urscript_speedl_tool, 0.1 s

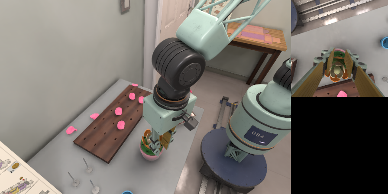R 68 517 299, -1 100 1, -80 0 -60, 33. Camera 636, 2 68 73, 100 -3 0

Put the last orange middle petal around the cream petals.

speedl(in_tool([0.000, 0.000, 0.000, 0.00, 0.00, 0.00]), a=5)
rq_move(197)
